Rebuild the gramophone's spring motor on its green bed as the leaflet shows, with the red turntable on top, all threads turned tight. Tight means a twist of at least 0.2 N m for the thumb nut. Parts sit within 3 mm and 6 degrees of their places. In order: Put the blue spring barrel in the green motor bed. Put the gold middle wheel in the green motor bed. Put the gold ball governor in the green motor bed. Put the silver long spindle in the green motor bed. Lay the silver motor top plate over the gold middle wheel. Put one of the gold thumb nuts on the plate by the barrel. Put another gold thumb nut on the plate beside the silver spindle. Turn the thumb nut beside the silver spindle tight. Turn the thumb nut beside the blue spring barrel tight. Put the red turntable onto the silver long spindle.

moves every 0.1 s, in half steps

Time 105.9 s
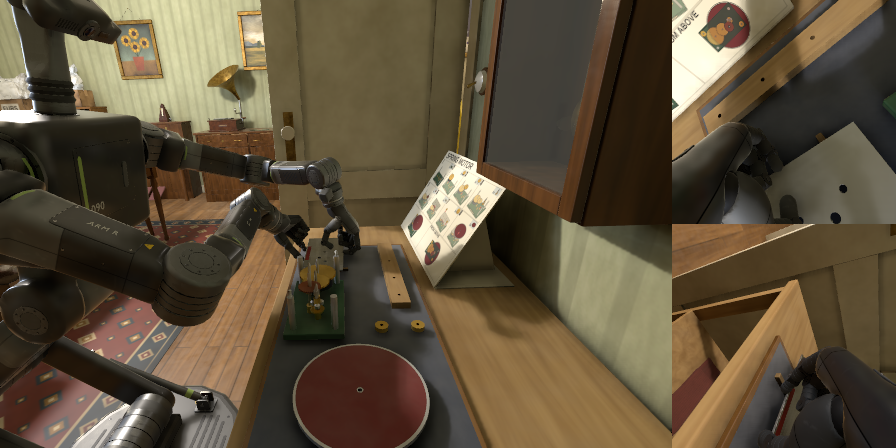C520 R471597463557582499502500600028t519518624i516578625m506544574r490540566l479539560e442562361 L495598463463593500407463502014t517473606i517430609m506457575r490460566l479461560e433550517

R508406494t496504500i499496500 L492410498e512458506
R508390494t496511499i500489499m500500497r500500497l500500498 L494394496i501511495
R508384492t497517497i501482497l501500497 L492388494
R508400474t497513498i500485498m500500497r500500497 L490404478
R508420446t497503499i499494499m500500497r500500497l501501497 L490424452
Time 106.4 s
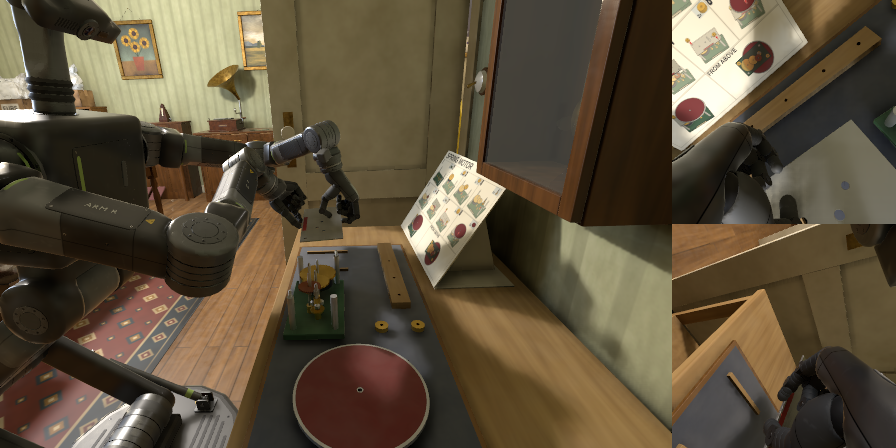C520 R471573462557582500501499600007t519532622i517565623m506544571r490540563l479539557e447550362 L495574461463593500407463502013t517473606i517433607m506457575r490460566l479461560e437540516

R506450422t497494501i499503501m500500497r500500497e512474436 L490452424i501510497
R505472406t498485502i497515502m500500504r500500502l500500502 L490474410
R505488404t499487502i497517502r500501504l500500503 L488492408
R503494404i496514501 L488496408e530494442
R501496406i496506500r500500502l500500502 L488498410i501507496r500500499
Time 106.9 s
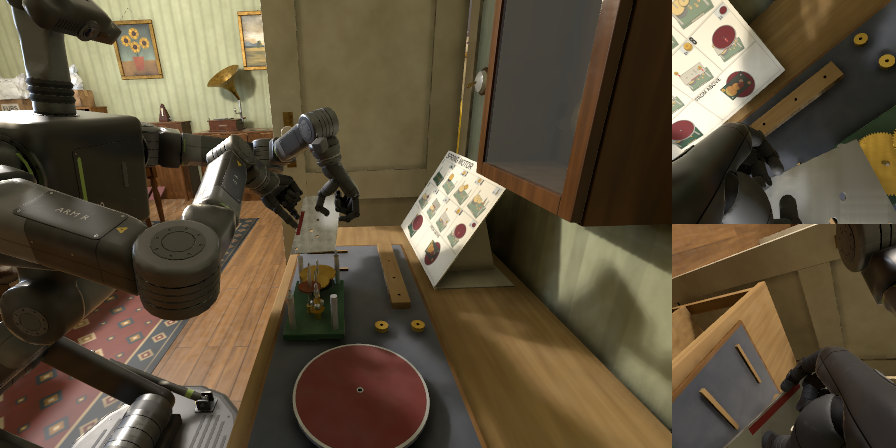C520 R471567443557582500501499600028t515519624i517581625m506544574r490540564l479540558e447548343 L494568443462593501407462502012t517473606i518435608m506457575r490460566l479461560e446538503

R501494402500504500500i496500500 L490498408
R501494402i496496500 L489498406500500502500i501505497
R501494402i496494500 L490498406
R502494404500502500500i497491500 L490498406i500503498
R501494404i497491500 L488498408e518478430
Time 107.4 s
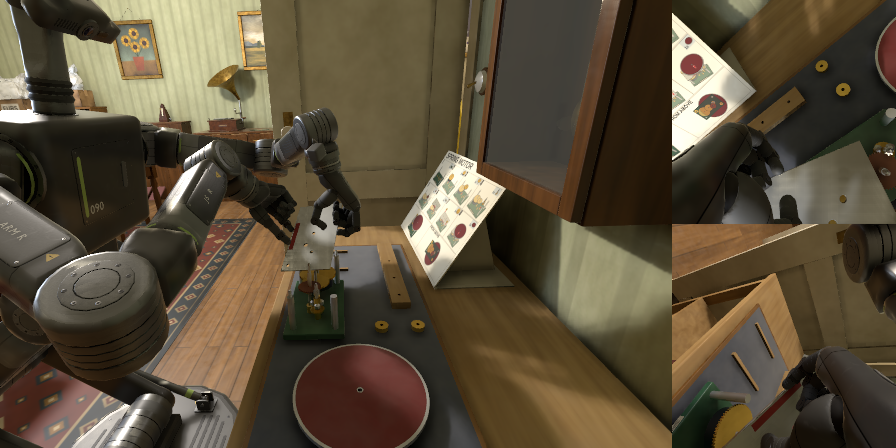C520 R469567418556583500500500600032t515517624i515584626m506544574r490540566l479539559e439548320 L493568418461592501408461502012t517473606i518436607m506457575r490460566l479461560e452537485

R502500416i497490499 L490502420i500503499e514472442
R502510434i498488499 L490512436r500501501e508486456
R504512456i498486499 L490516458
R500508482i500495500 Li500498501
Ri501501500 Li499496502r500499500
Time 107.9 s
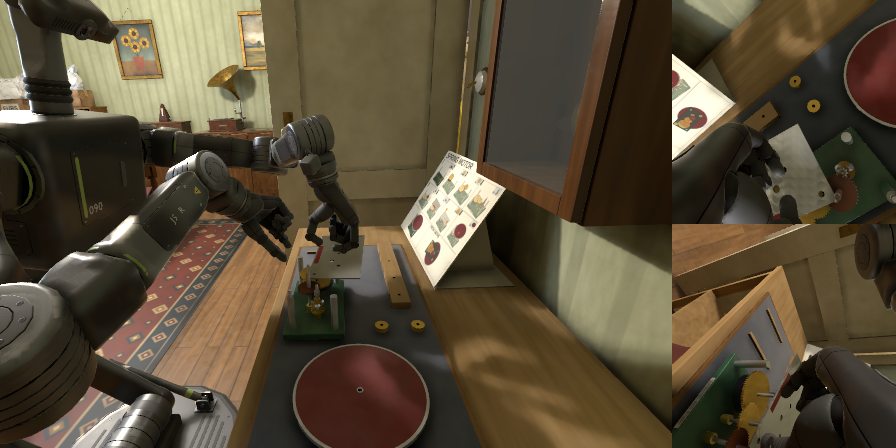C520 R470569404556583500501499600026t515517624i514573625m506544574r490540566l479539559e430547307 L491571404461592501408461502011t517473606i518438606m506457575r490460566l479461560e453534475

Ri501503500
Ri501503500
Li500499500
hold
R498498502
hold
L498496504
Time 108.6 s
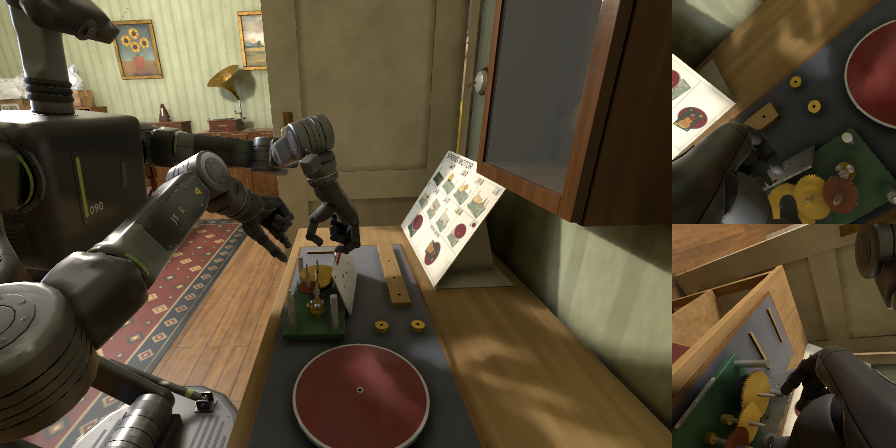C520 R470569405556583499502500600028t515517624i515576625m506544574r490540566l479539559e430547307 L491571405461592501408461502013t517473606i517434608m506457575r490460566l479461560e453534475

R498498502
hold
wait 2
Rt500497501i501505501m500500504
Rt500488502i503514502m499503522
Rt500478500i505520501m498525542
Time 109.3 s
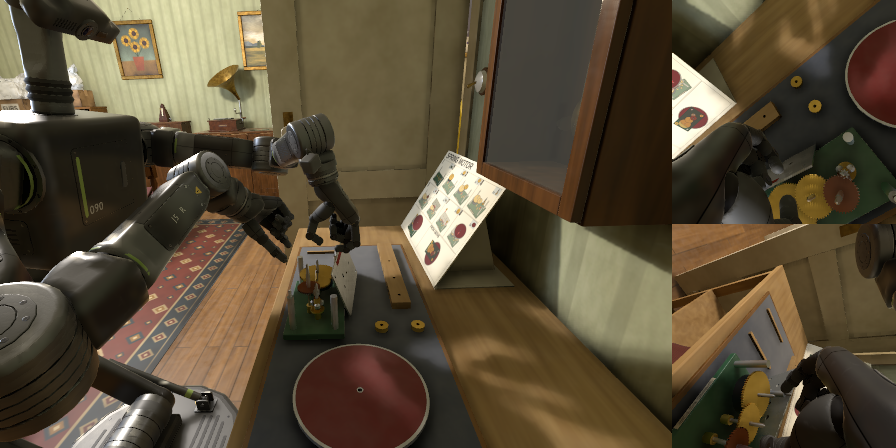C520 R470569405556583499502500600034t515513626i516582627m506543581r490540566l479539559e430547307 L491571405461592501408461502013t517473606i517434608m506457575r490460566l479461560e453534475

Rt500475498i506523498m500549544
Rt500482497i506516497m501558528
Rm502537509
Rm501519500
hold
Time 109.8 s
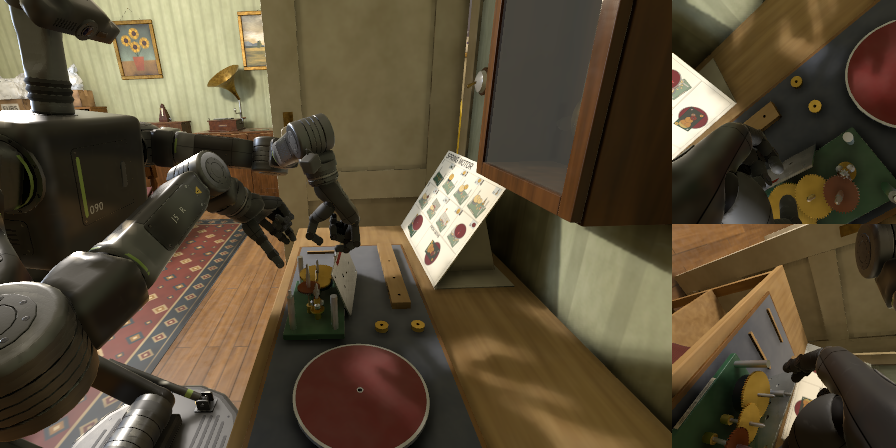C520 R470569405556583499502500600096t515488623i523606624m506602625r490540566l479539559e430547307 L491571405461592501408461502013t517473606i517434608m506457575r490460566l479461560e453534475

R498498502500502502500t500502501i500498501m500501500 L500496506498500500500
R500496502506512506500t500504501m500496500 L504488534490500498500
R502492502512524512500t500514503i500493502m500490501r500500498l500500498 L510478570480498494500
R502490502514530516500t500504501i500497501m500497500r499500500l500499500 L515470600472498492500
R502490502514532516500t500508502i500496501m500497500 L515468614464498490500
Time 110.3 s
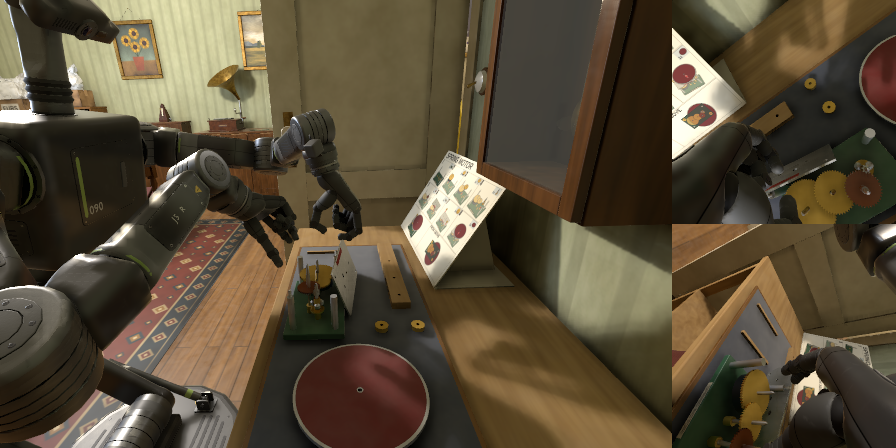C520 R470569405550587498515494599087t515497625i523600626m506598626r490540565l479539558e431549309 L493567416464593490407465506013t517473606i517434608m506457575r490460566l479461560e451536489

R504490500516532516500t501519502i500490502m500492500r500500498l500500499 L511474620458500488500
R504492500516532516500t500499499i500498499m500495500r500500501l500500501 L507486620452498488500e419540638
R504490498516532516500t500494498i500500499 L501500616446498486500
R502492498514532516500t500490497i500500498m500498499 L497510610442498486500
R502490498514532516500t500499499m500498500 L493516602442500484500
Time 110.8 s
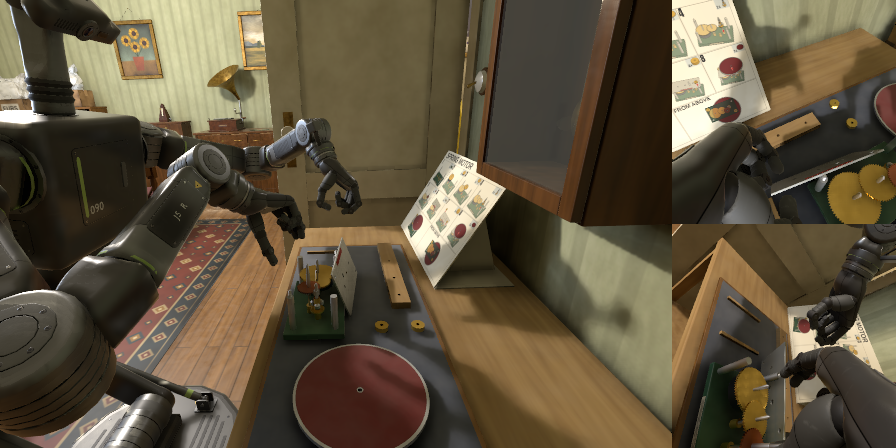C520 R471567404536593498543485589082t515498625i523596626m506593625r490540566l478539560e431552311 L495565444475583451403480516013t517473606i517434608m506457575r490460566l479461560e429547522

R504492498516532516500i500496500m500495500 L491520598444498484500
R506492496516532516500t500504500i500495500 L491522592446498486500
R504494496516532514500t500507500i500495500m500495500 L492518580452498488500
R504494496514532514500t500505500i500496500m500496500e504504510 L496512550468498492500
R506496496514532514500t500505500i500495500m500495500 L498504518
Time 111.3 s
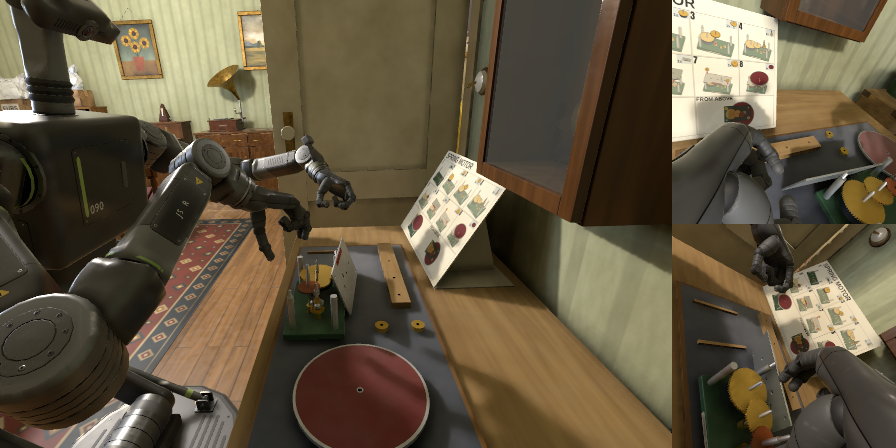C520 R471566404523597503569481570068t515505625i523589625m506586625r490540566l478539560e432554314 L494569464484558420402499519013t517473606i517434608m506457575r490460566l479461560e406556535

R508496496512534512500t500504500i500495500m500495500
R508500496512534512500t500506500i500495500m500495500
R512502500510536510500t500504500i500495500m500495500
R514506502508538506500t500506500i500495500m500495500
R518510502504540502500t500504500i500495500m500496500
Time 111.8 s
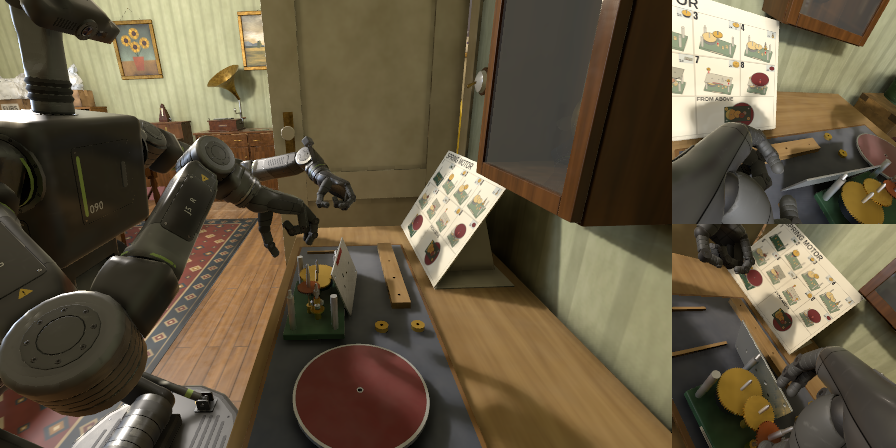C520 R474567404515599507588483544054t515511625i523581625m506579625r490540566l478539560e434557319 L494569464484557420402500519013t517473606i517434608m506457575r490460566l479461560e406556535

R520514502502542500500t500506500i500495500m500495500
R522518504500540500500i500495500m500496500
R522518504500540500500t500506500i500495500m500495500
R522520504500540500500i500495500m500496500
R520522504500536500500t500504500i500495500m500495500
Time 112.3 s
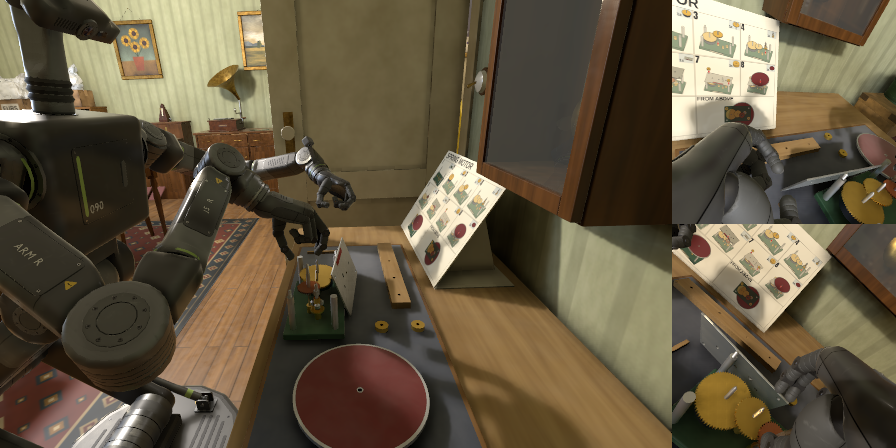C520 R480571405516599503598483514041t515518625i523574625m506573625r490540566l478539560e437560330 L494569464484557420402499519013t517473606i517434608m506457575r490460566l479461560e406556535

R514530502498524498500t500505500i500495500m500495500e506510526
R506534500498514498500t500505500i500495500e498510508
R502524498t500505500
Rt500510498i500495499m500495498r500500498l501500498
R498500498t501517495i499492498m500492497r500500497l501500497
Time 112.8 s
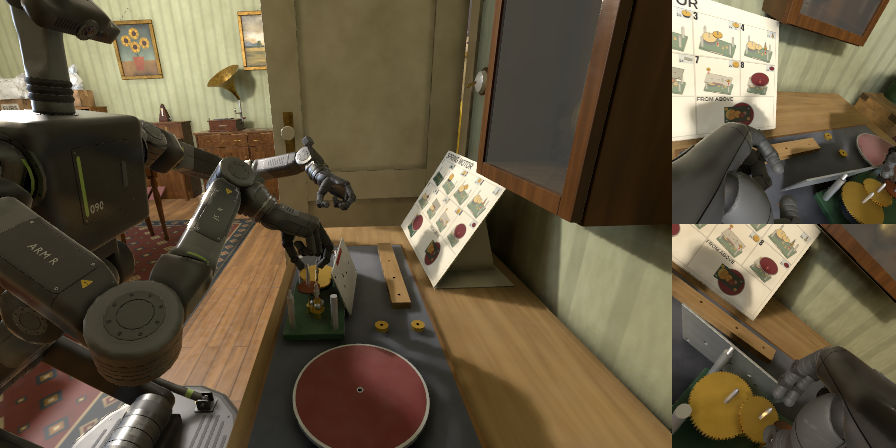C520 R483578406517599499598483498025t515526624i523567625m506566625r490540566l478539560e437562333 L494568464484557420402500519013t517473606i517434608m506457575r490460566l479461560e406556535

Rt499500500i500501500m500501500r501500500l501500500
Rr500500501l500500501
Rt499491502i501505501
Rt500496501
R498498496
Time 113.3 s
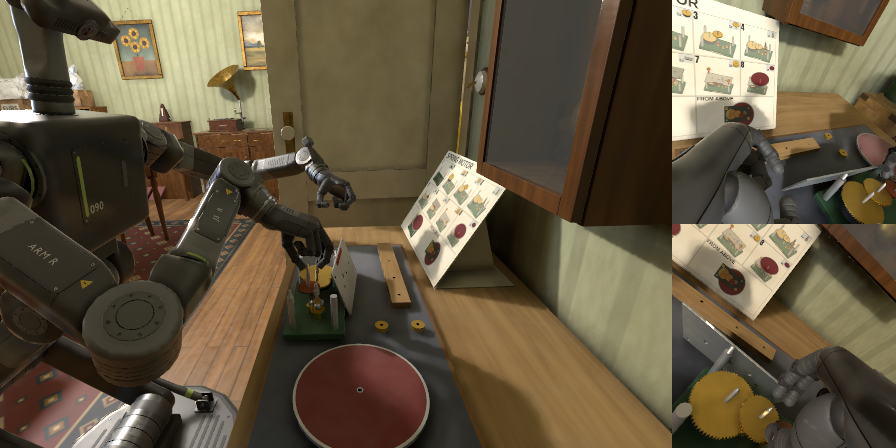C520 R483578406517599499599483498025t515527624i524567625m506567625r490540566l479539559e437562333 L494569464484557420402499519013t517473606i517434608m506457575r490460566l479461560e406556535

L498498496
hold
hold
hold
R498500502486500506500
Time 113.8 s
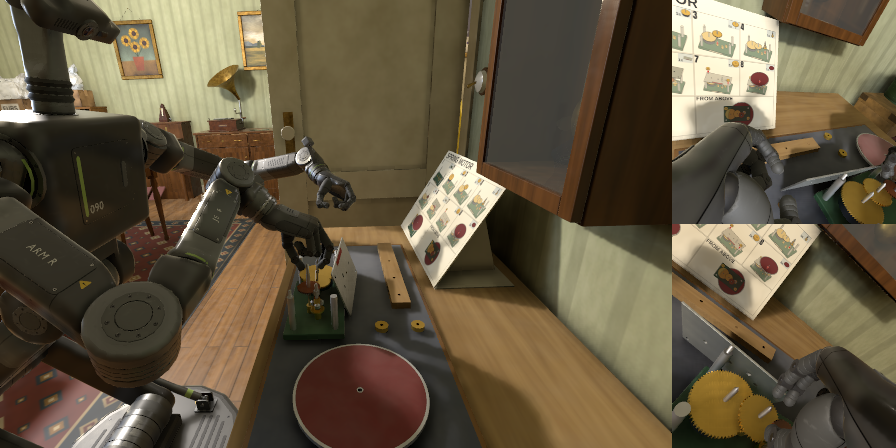C520 R483578405517599499599483498026t515526625i524567625m506567625r490540566l479539559e437562333 L494569464484557420402499519013t517473606i517434608m506457575r490460566l479461560e406556535

R500504506472502512500
R502506508464502514500
R502508506466502514500e530462546
R500512502478502510500e522468524
R498516498e510480504
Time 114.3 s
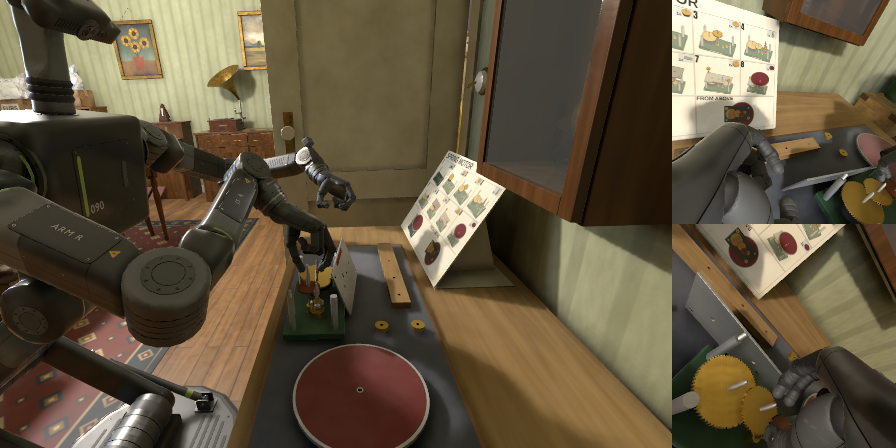C520 R483580406506597475600493500026t515526625i524567625m506567625r490540566l478539559e444555342 L494569464484557420402499519013t517473606i517434608m506457575r490460566l479461560e406556535

R496514496
R496504496
R494500496
hold
R494498496
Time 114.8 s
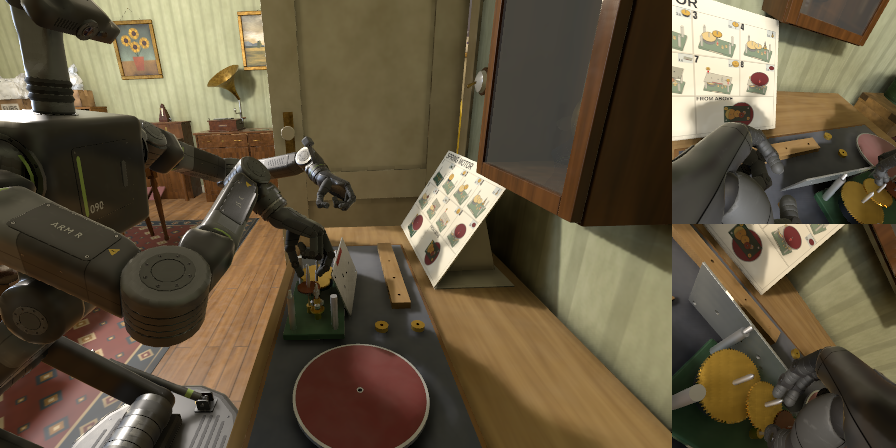C520 R482582406506597475600494499026t515526625i524567625m506567625r490540566l478539559e443555342 L494569464484557420402499519013t517473606i517434608m506457575r490460566l479461560e406556535

R494498496
hold
hold
hold
hold
R502496500
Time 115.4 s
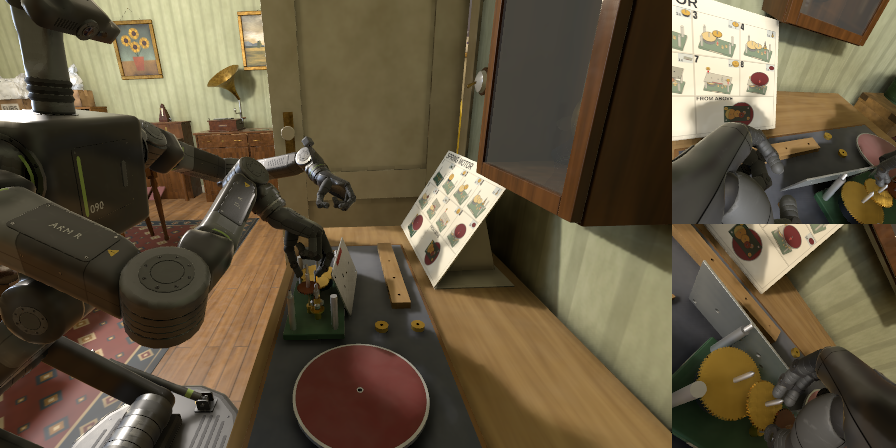C520 R482582405506597475600494499026t515526625i524567625m506567625r490540566l478539559e443555341 L494569464484557420402499519013t517473606i517434608m506457575r490460566l479461560e406556535

R504492502
R502480502
R500468502500500498500t500501500i500499500
R506462506504500494500e514470504
R514466514508502490500t500502500m500499500e516462502
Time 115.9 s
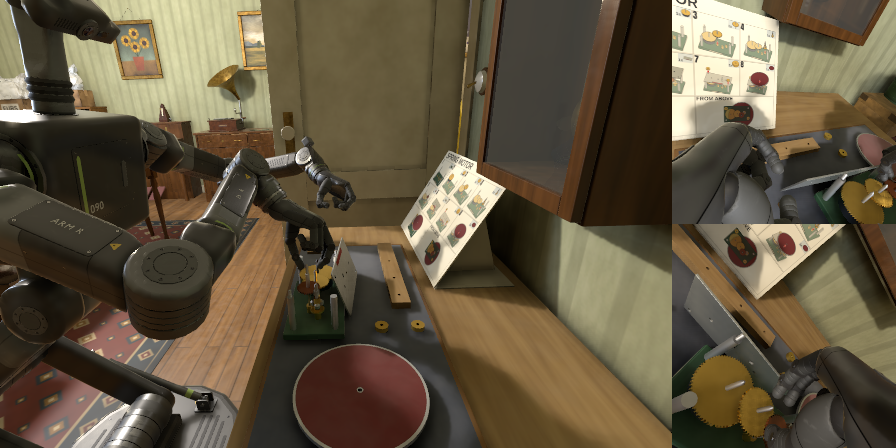C520 R483577407508597475600492499025t515527625i524567625m506567625r490540566l478539559e445552342 L494569464484557420402499519013t517473606i517434608m506457575r490460566l479461560e406556535

R522478522512504484500i500499500e514462502
R528486530516504480500i500498500m500498500e510472508
R532492534518506478500t501505499e506488510
R530494536520506478500t500502500e504502516
R526498534518504478500t500505499i500498500m500498500
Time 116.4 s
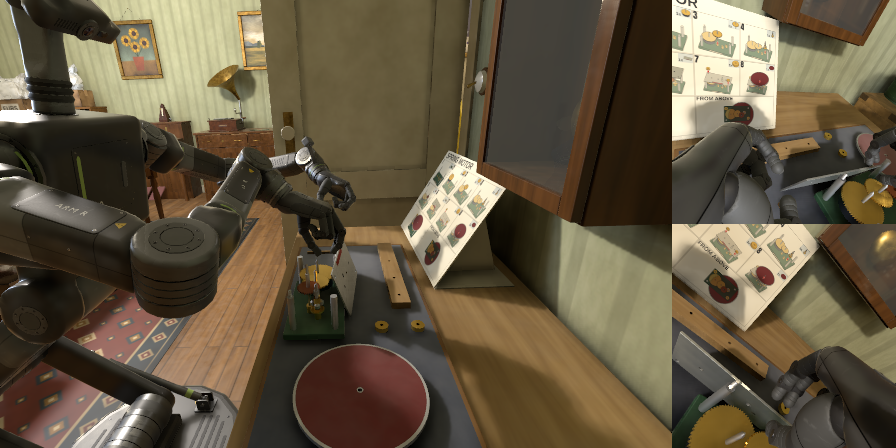C520 R491574415522597487597477493019t515531624i524565625m506565625r490540566l478539559e447547344 L494569464484557420402499519013t517473606i517434608m506457575r490460566l479461560e406556535

R520504530516504480500t501510497i499495498m500495498r500501498l501501498
R510512524512504484500t500501500i500499500m501500500r500500501l501500500
R502518518508502488500t500496501m500500501r500500501l500500501
R498512510
R498504504502500498500
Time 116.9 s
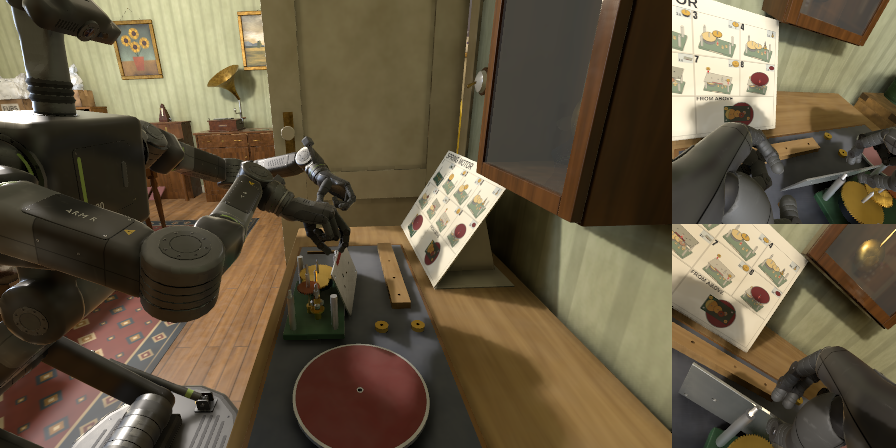C520 R494577421534594495593466488017t515531624i524563625m506564625r490540566l479539560e447551347 L494569464484557420402499519013t517473606i517434608m506457575r490460566l479461560e406556535

Rt500499500
R498498498
hold
R500502498t500501500i500499500m500499500
R504510498
R506520496t500502500m500498499
R508522496t501508498i500497499m500496498r500500498l501500498
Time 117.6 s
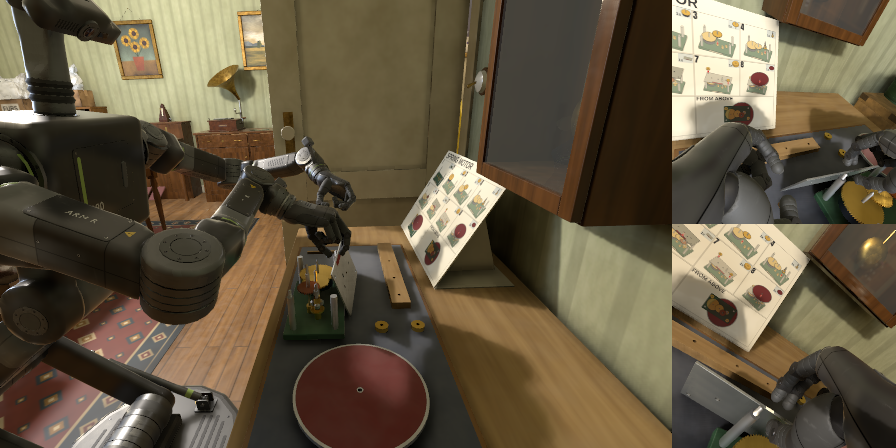C520 R495579421534594495593466488016t515531624i524562625m506562625r490540566l478539560e446552348 L494569464484557420402499519013t517473606i517434608m506457575r490460566l479461560e406556535

R508522498502500498500t500502500i500499500m500498500r500500499l501500500
R508520498t500507498i499496499m500496499r500500498l500500499
R504516498t499497501i500500501m500502501r500500501l500500501
hold
R498500498
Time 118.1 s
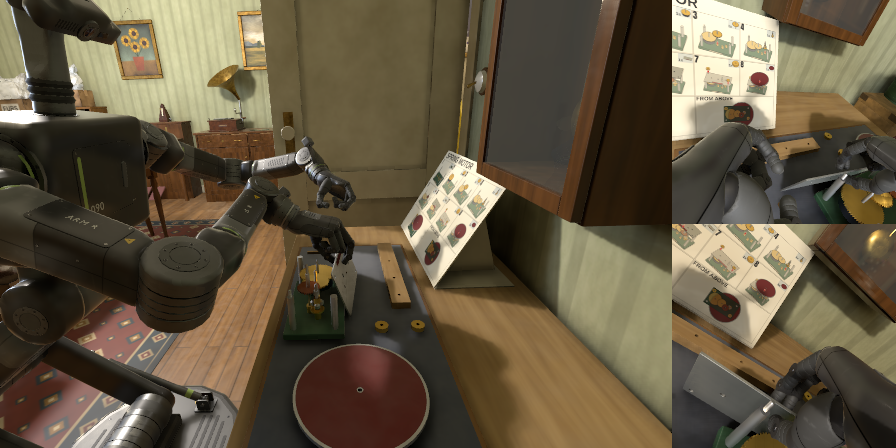C520 R497584421534594496593465488011t515535624i523561625m506561625r490540566l479539559e445554347 L494569464484557420402499519013t517473606i517434608m506457575r490460566l479461560e406556535

R498498498i500501500
Rt500504500i500494500m500495500
hold
Ri500494500m500495500
Rt500504500i500493499m500495500
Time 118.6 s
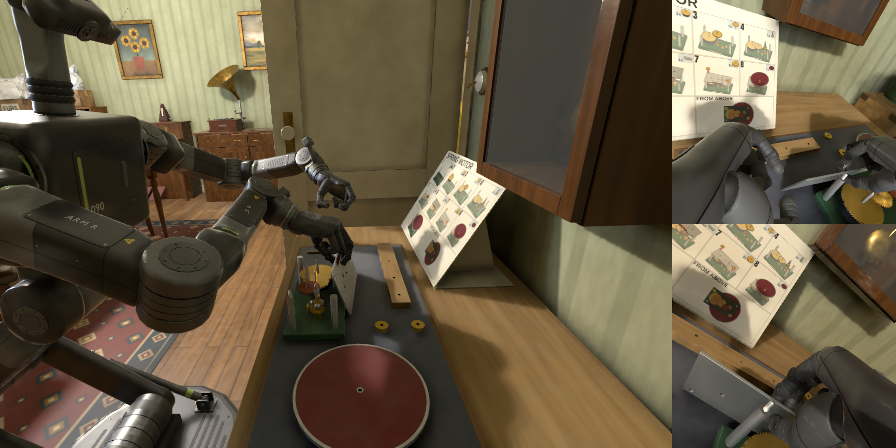C520 R497584421534594496593465488004t515537624i524555626m506556625r490540566l479539560e445554347 L494569464484557420402499519013t517473606i517434608m506457575r490460566l479461560e406556535

Rm500495500
Rt500504501i500499500m500495500
Rt501504499i499496499m500498499
Rt502516493i497491496m500493495r500500498l500500498
Rt503526486i496485493m499488492r500500497l501500497
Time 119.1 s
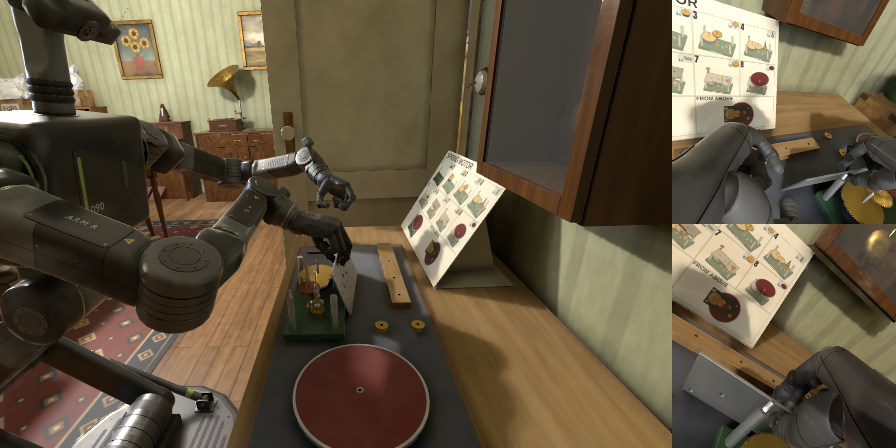C520 R497584421534594496593465488000t515540624i524553626m507553625r490540565l478539559e445554347 L494569464484557420402499519013t517473606i517434608m506457575r490460566l479461560e406556535

Rt504529485i496484492m499486492
Ri496484493r500500497l501501497
Rr500500497
Rl500500498
R500494500r500500497l500500498
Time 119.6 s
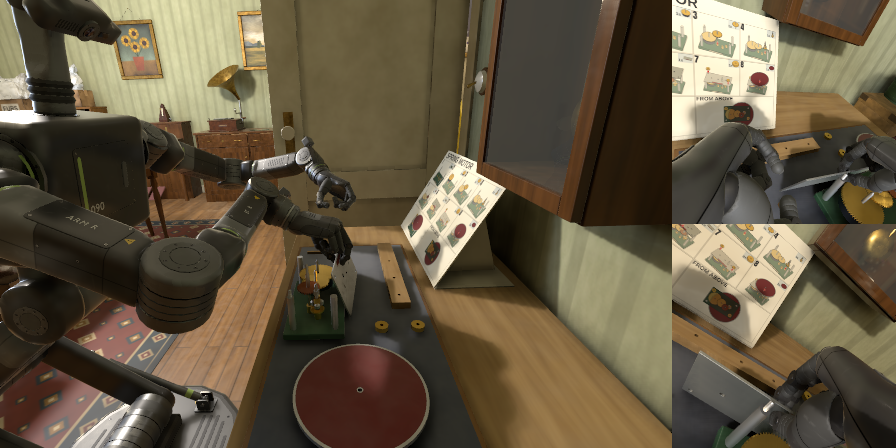C520 R497584421535594496593465488000t515540624i522552626m509552624r490540561l479540555e445554347 L494569464484557420402499519013t517473606i517434608m506457575r490460566l479461560e406556535

R502490498
R506486498500500498500r500501497l500501498
R506482498500498492500e504486500
R504482500498498484500
R502482498498498478500r500501498l500501498
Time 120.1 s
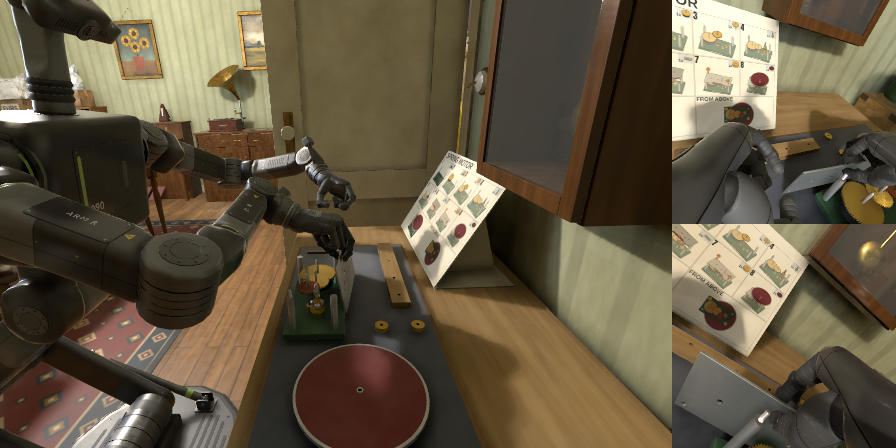C520 R499582421539592496591461489000t515540624i522552626m509552625r490541558l478540553e446553347 L494569464484557420402500519013t517473606i517434608m506457575r490460566l479461560e406556535

R500482498498500476500
R500482498498500474500
R500484498498498474500t503528486m496487492r499502499
R500486498498498474500
R500488498498498480500
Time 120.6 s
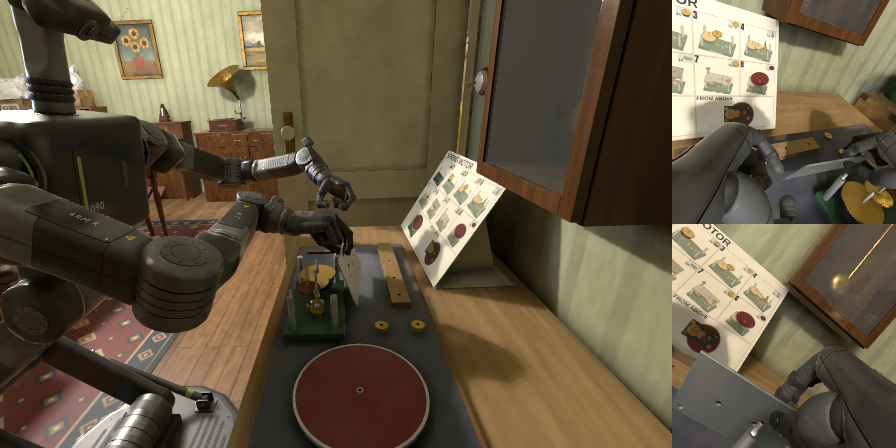C520 R500579421559580494580440491000t515540623i522552626m509552625r490543556l478541551e445553346 L494569464484557420402499519013t517473606i517434608m506457575r490460566l479461560e406556535

hold
hold
hold
Lt504498501i500497501m500500501
Ri498485493m496486491 Lt525486503i498480508m499499514r500501505l500500501
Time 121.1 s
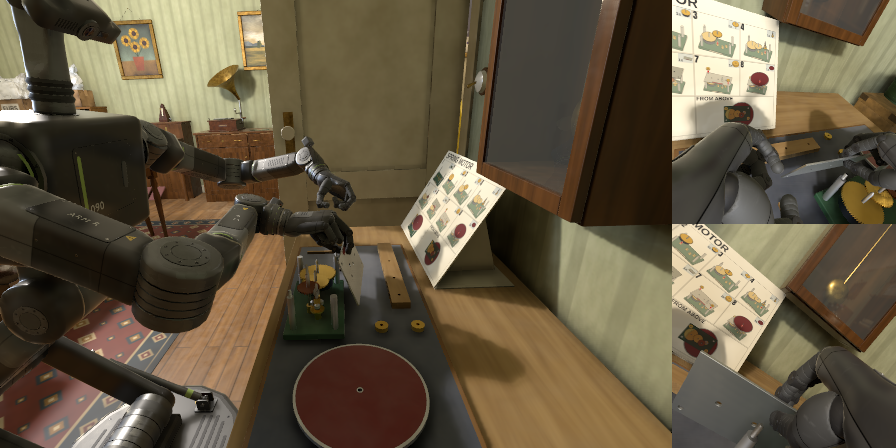C520 R500578421561579494579439492000t515540623i522552626m509552625r490543556l478541551e445554346 L494569464484557420402499519013t520472607i517432609m506457575r490460566l479461560e406556535

Lt543467495i502450506m498469546r498491534l499500514
Lt544451482i503434491m498417543r493449554l492479540
Ri497486494m498486492 Lt523443469i507449485m499399514r493405532l483436537
Lt497450468i509472483m500424486r495410502l480422513
Lt488470479i507490491m500467482r499448482l484440488
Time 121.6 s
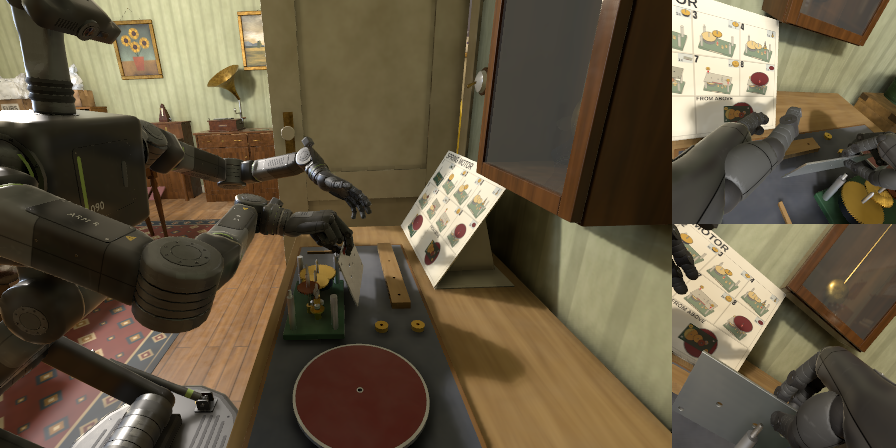C520 R500578421561579494579439492000t514540623i523553626m502552625r490543556l478541551e445554346 L494569464484557420402499519029t565402576i524360600m504356610r483368610l460394599e406556535

Rm503490494 Lt494489490i504499498m500492494
Lt497499501i500516510m500508505r500501500l498494495
Lt502504504i498539514m501533513r501519509l502507505
Rt503527487i497485493m499486492 Lt503506507i497547506m501552508r503541509l507526510
Lt505506505i498538497m501549497r503548499l509539505
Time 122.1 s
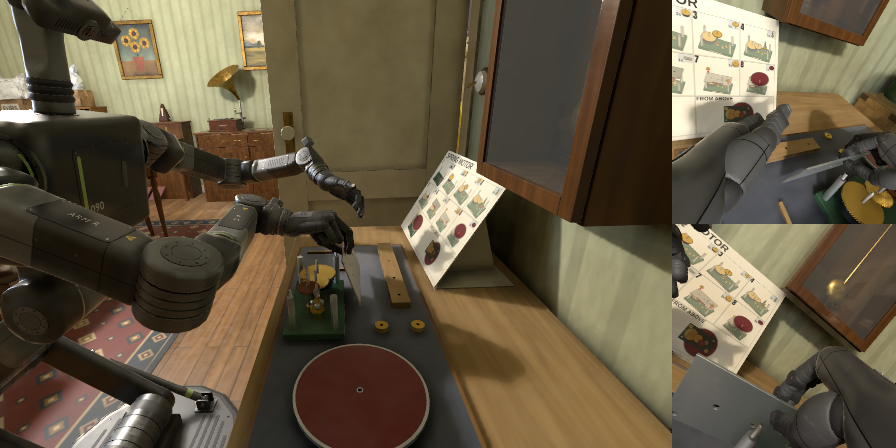C520 R500578421561579494579439492000t516541623i524552626m509553625r490543556l478541551e445554346 L494569464484557420402499519000t562401578i524403611m505395619r485393615l462399598e406556535

Rm497484491 Lt504504503i499521495m500528494r502539492l508537496
Ri496488495 Li499510498m500511496l504523494
Li500507498m500505497l502510497
Li500504498l501505498
R496492498500500496500 L512496494504502504500
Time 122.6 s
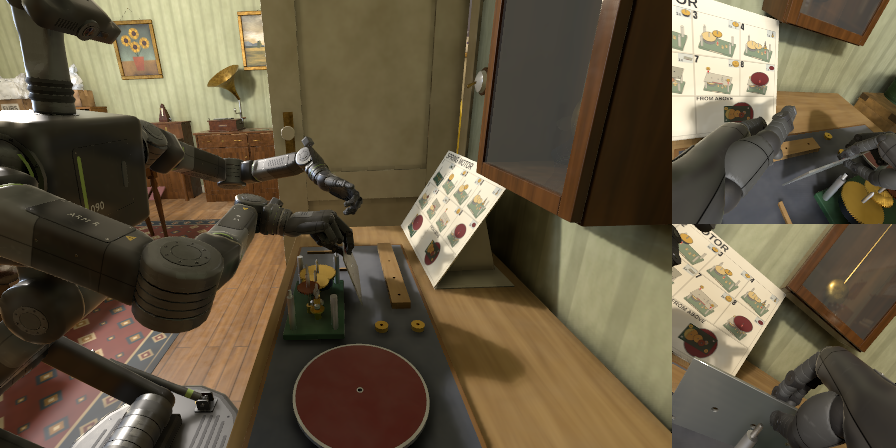C520 R500578421561579494579439492000t515540623i526551626m506554625r490543556l478541551e445554346 L494569464484557420402499519000t565404579i523419605m505416611r486421606l468431592e406556535

R494486498500500494500 L538494486512506512500
R492484498500500492500e504492502 L560494476520510518500
R492482496500500492500e504490502 L570496468526512522500
R492482496500500492500 L560500462528512524500
R490482498500500492500 L542504454528510524500
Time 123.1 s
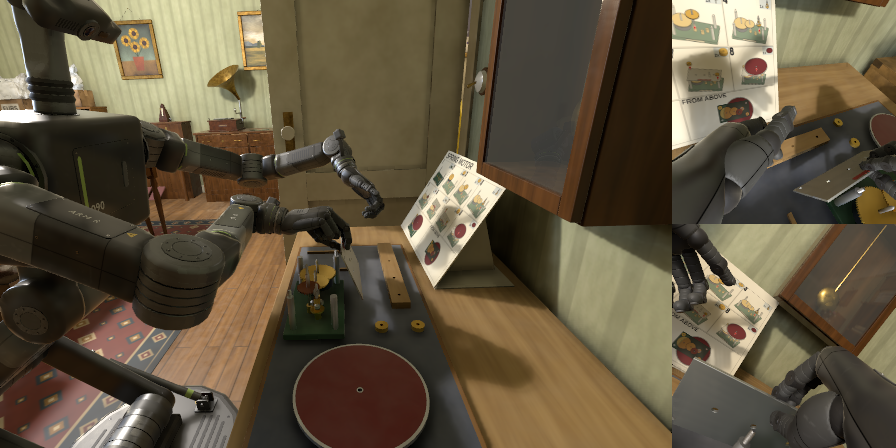C520 R499575421566575494575434492000t515540623i526551626m506554625r490543556l478541551e446552346 L508569457466566434406478526000t565404579i523420605m505416611r486421606l468432591e427552522

R490482500500500492500 L522514444528510524500
R490482500500500492500 L506520438526512524500
R492480498500500490500 L496526432526512524500
R492482498500498490500 L494528430528512524500
R492482498500498492500 L492530430528512522500
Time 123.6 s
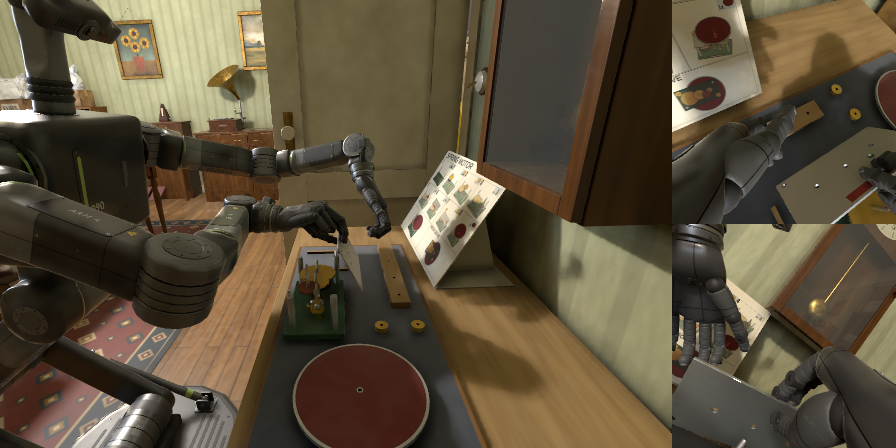C520 R498572421571570494570429493000t515540623i526551626m506553625r490543556l478541551e446552346 L509576442445570454417452527000t565404579i523420605m505416611r486421606l468432591e443545504

R492482498500500492500 L492528430526512522500
R492482498498500492500 L488526432522510520500
R492482498498500492500 L488520438520508516500
R490482498500500492500t505527487 L488516442516506514500
R490482500500500492500 L488512446512506510500
